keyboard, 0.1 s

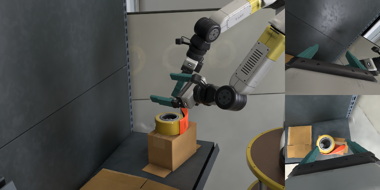R 119 515 1443, -41 90 12, 27 0 96, 110. L 56 441 1254, -73 7 68, 61 -40 69, 110. Camera 813, -2 35 94, 100 5 0

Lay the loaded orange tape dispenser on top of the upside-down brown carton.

esc
